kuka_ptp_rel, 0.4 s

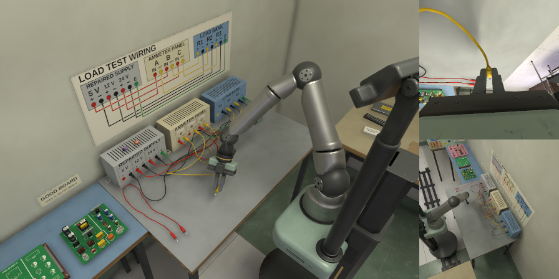R joints 32 37 57 125 -1 33 -90, 395 209 891, -17 47 -87, -94 -34 0, 11. Torso joints 489. Base. Camera -112 799 1868, 51 -54 -67, -73 -68 -1

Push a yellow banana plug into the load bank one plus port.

PTP_REL {A1 13.07, A2 -3.96, A3 -2.26, A4 0.14, A5 7.18, A6 -3.69, A7 3.04}
GRIP(0.0)
